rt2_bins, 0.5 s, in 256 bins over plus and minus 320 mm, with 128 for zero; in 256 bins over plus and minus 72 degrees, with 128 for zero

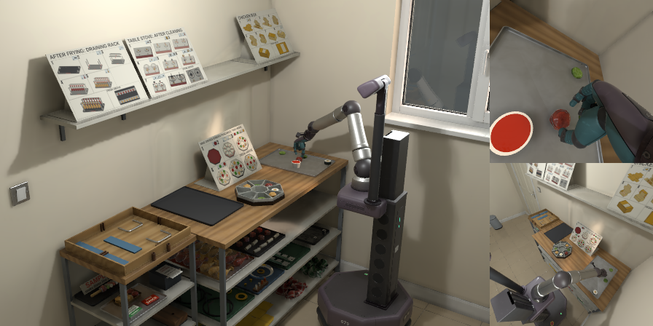R 620 -261 55, 0 0 -100, 94 -35 0, 29, tips 15 16 124, 15 77 125, 6 44 74, -10 40 66, -21 39 59. Base. Camera -1119 2803 1406, 53 -76 -37, -82 -57 0

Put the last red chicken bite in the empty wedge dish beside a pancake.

0 127 128 120 128 128 128 163 128 126 128 128 130 128 128 128 128 128 128 128 128 128 128 128 128 128
